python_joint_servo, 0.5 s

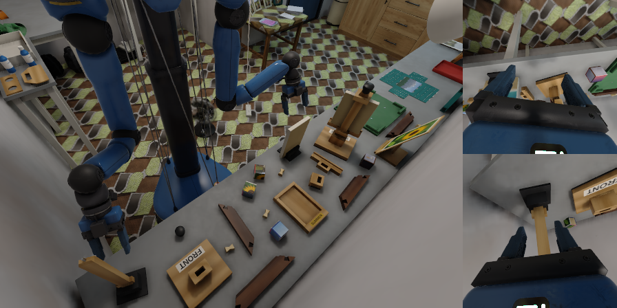R joints 19 4 121 9 -87 -12, 544 -338 950, 62 -5 -78, 8 100 0, 58. L joints 83 -8 133 20 -112 -74, 187 516 912, 34 16 -93, -2 99 16, 94. Torso joints 668. Base. Camera 834 -132 1639, -55 27 -79, 41 91 3
right.servo_j([0.332, 0.068, 2.113, 0.161, -1.521, -0.209])
right.gripper.move(0.058)
left.servo_j([1.452, -0.143, 2.323, 0.345, -1.950, -1.288])
left.gripper.move(0.094)
torso.move(0.668)
base.move(0.000, 0.000, 0.000)

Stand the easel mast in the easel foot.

right.servo_j([0.325, 0.065, 2.047, 0.159, -1.386, -0.213])
